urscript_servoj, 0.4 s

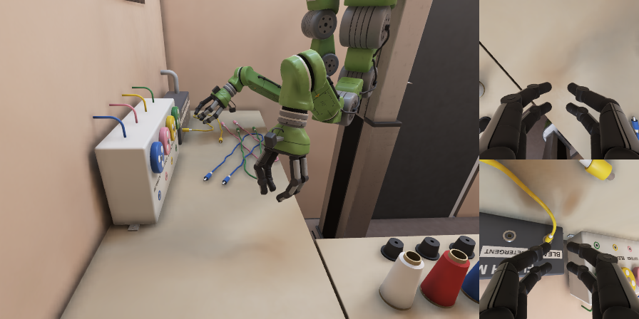R joints -11 -18 35 100 32 -77 -80, 579 -56 108, 74 31 -60, -39 92 0, 23, tips 18 -20 146, 18 20 147, -18 20 147, -18 -20 146. L joints 49 -17 77 62 128 137 -143, 381 543 137, 16 20 -97, 73 -68 -1, 24, tips 18 20 146, 18 -20 147, -18 -20 147, -18 20 146. Torso joints 737. Base. Camera 507 1030 474, -8 -88 -47, -100 8 2
servoj([-0.1976, -0.3155, 0.6095, 1.7516, 0.5560, -1.3393, -1.3953]) # right
rq_move(208) # right
set_thumb([0.018, -0.020, 0.146]) # right
set_index([0.018, 0.020, 0.147]) # right
set_middle([-0.018, 0.020, 0.147]) # right
set_ring([-0.018, -0.020, 0.146]) # right
servoj([0.8537, -0.2963, 1.3470, 1.0784, 2.2383, 2.3835, -2.5015]) # left
rq_move(207) # left
set_thumb([0.018, 0.020, 0.146]) # left
set_index([0.018, -0.020, 0.147]) # left
set_middle([-0.018, -0.020, 0.147]) # left
set_ring([-0.018, 0.020, 0.146]) # left
set_torso([0.737])
set_base([0.000, 0.000, 0.0000])

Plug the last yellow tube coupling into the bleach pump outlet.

servoj([-0.0296, -0.2958, 0.6049, 1.7283, 0.9954, -1.4973, -1.7580]) # right
rq_move(207) # right
set_thumb([0.018, -0.020, 0.147]) # right
set_middle([-0.018, 0.020, 0.146]) # right
servoj([0.8535, -0.2957, 1.3536, 1.0750, 2.2331, 2.3904, -2.5064]) # left
rq_move(206) # left
set_thumb([0.018, 0.020, 0.147]) # left
set_ring([-0.018, 0.020, 0.147]) # left
set_torso([0.735])
set_base([0.000, 0.000, -0.0001])
